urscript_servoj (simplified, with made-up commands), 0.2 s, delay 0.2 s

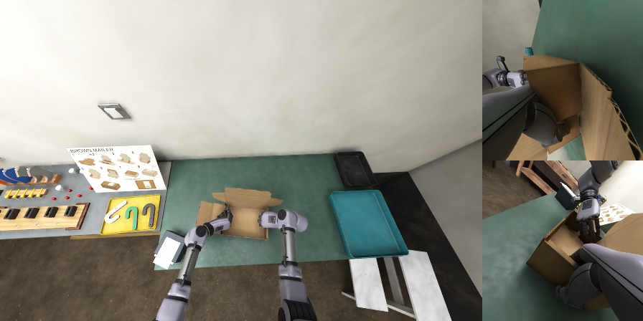R joints -2 -8 82 29 -78 -100, 349 -114 19, 9 -1 -100, -4 100 -2, 8, tips 14 40 123, 22 62 123, 5 63 124, -12 63 120, -31 63 109. L joints -19 -5 90 59 -42 -160, 374 114 36, 85 -1 -52, 10 98 15, 0, tips 15 -40 123, 21 -54 126, 5 -51 123, -11 -47 121, -28 -49 110. Torso joints 658. Base. Head 8 62. Camera 224 9 952, 47 7 -88, 14 -99 0
right: servoj([-0.0390, -0.1396, 1.4249, 0.5039, -1.3628, -1.7491])
right: rq_move(234)
right: set_thumb([0.014, 0.040, 0.123])
right: set_index([0.022, 0.062, 0.123])
right: set_middle([0.005, 0.063, 0.124])
right: set_ring([-0.012, 0.063, 0.120])
right: set_little([-0.031, 0.063, 0.109])
left: servoj([-0.3233, -0.0898, 1.5742, 1.0327, -0.7273, -2.7993])
left: rq_move(255)
left: set_thumb([0.015, -0.040, 0.123])
left: set_index([0.021, -0.054, 0.126])
left: set_middle([0.005, -0.051, 0.123])
left: set_ring([-0.011, -0.047, 0.121])
left: set_little([-0.028, -0.049, 0.110])
set_torso([0.658])
set_base([0.000, 0.000, 0.0000])
set_head([0.1400, 1.0819])

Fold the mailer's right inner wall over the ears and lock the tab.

right: servoj([-0.1263, -0.1293, 1.5445, 0.5681, -1.2688, -1.8555])
right: rq_move(238)
right: set_thumb([0.015, 0.041, 0.122])
right: set_ring([-0.012, 0.062, 0.120])
left: servoj([-0.3179, -0.0734, 1.5401, 1.1113, -0.7122, -2.8843])
left: set_thumb([0.019, -0.070, 0.107])
left: set_index([0.019, -0.033, 0.116])
left: set_middle([0.005, -0.045, 0.121])
left: set_ring([-0.011, -0.043, 0.120])
left: set_little([-0.028, -0.050, 0.110])
